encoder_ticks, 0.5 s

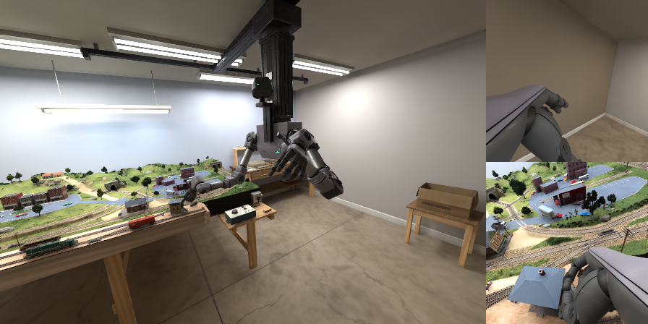R joints 27 2 68 -35 -79 144, 622 -407 74, 70 -13 -70, -50 -80 -35, 0, tips 15 38 108, 21 53 110, 5 44 71, -11 40 63, -27 38 57. L joints 23 40 125 11 -82 81, 568 432 427, 73 -22 -65, -51 -81 -30, 96, tips 15 12 123, 26 -105 124, 5 -106 125, -16 -106 122, -40 -102 103. Torso joints 784. Base. Camera 973 760 566, -62 -76 -19, -76 64 -6
2356,2070,2822,1655,1154,3689,0,15,38,108,21,53,110,5,44,71,-11,40,63,-27,38,57,2314,2501,3474,2171,1116,2967,96,15,12,123,26,-105,124,5,-106,125,-16,-106,122,-40,-102,103,784,0,0,2048

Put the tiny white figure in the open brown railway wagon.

2331,2052,2986,1649,1057,3584,0,16,40,107,21,51,109,5,44,70,-11,40,63,-27,38,57,2314,2502,3474,2171,1116,2967,96,15,12,123,26,-105,124,5,-106,125,-16,-106,122,-40,-102,103,784,0,0,2048
